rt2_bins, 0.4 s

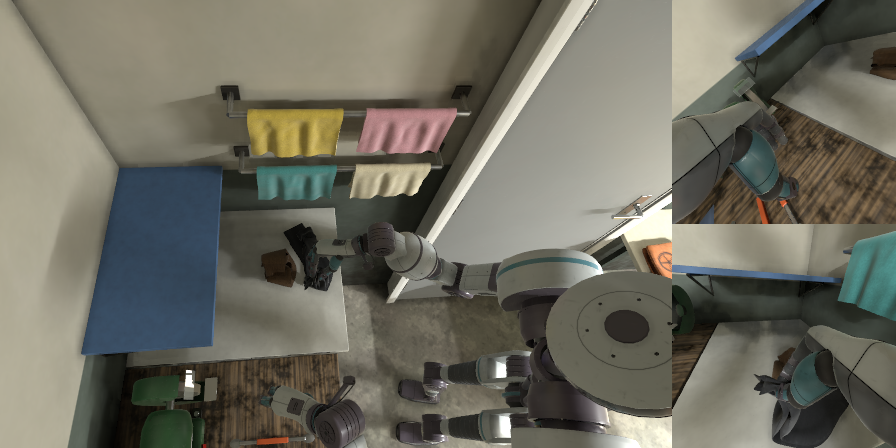R 614 -264 1007, 30 42 -86, 93 -32 17, 0, tips 20 44 154, 25 65 155, 6 64 154. L 627 133 1041, 6 -1 -100, -98 16 -6, 62, tips 21 -17 153, 30 -99 154, 6 -99 154. Base. Camera 587 229 2227, -1 -49 -87, -99 -13 8

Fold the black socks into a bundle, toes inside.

0 128 104 124 168 116 119 255 128 128 128 128 128 128 128 128 128 128 128 128 128 128 128 123 128 128 128 128 128 128 128 128 128 128 128 128
